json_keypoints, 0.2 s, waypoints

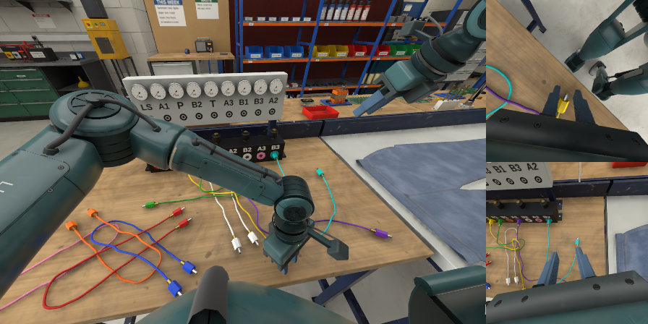R 459 -372 301, 51 13 -85, 25 -97 1, 32. L 245 -140 28, -15 -9 -98, -53 85 0, 26. Base. Camera 114 -13 456, 77 -11 -63, -15 -99 0
{"right": {"points": [397.6, -387.5, 402.7, 452.6, -346.9, 300.7, 465.9, -397.6, 301.1]}, "left": {"points": [262.1, -129.0, 146.0, 232.4, -120.4, 27.8, 256.7, -159.8, 27.8]}, "base": [0.0, 0.0, 0.000]}

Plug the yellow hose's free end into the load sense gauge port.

{"right": {"points": [398.3, -387.7, 403.4, 452.5, -347.0, 301.0, 466.0, -397.6, 301.5]}, "left": {"points": [262.7, -128.9, 170.9, 232.3, -120.4, 52.8, 256.8, -159.7, 52.8]}, "base": [-0.3, 0.2, 0.000]}
